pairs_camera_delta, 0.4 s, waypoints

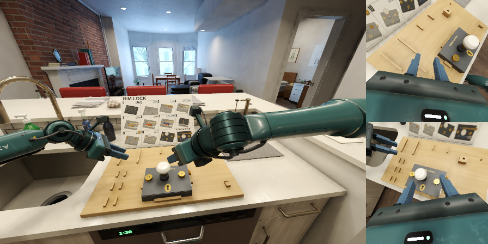R -7 102 407, -43 40 81, 80 -25 55, 62. L -233 124 513, 59 46 67, 58 33 -74, 34. Base. Camera 1358, 0 -91 -41

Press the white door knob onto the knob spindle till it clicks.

R: position x=+37 y=-14 z=-27 rotation rx=-0.2 ry=+0.1 rz=-0.2 | L: position x=+0 y=+0 z=+0 | base forward=+0 left=+0 turn_left=+0.0
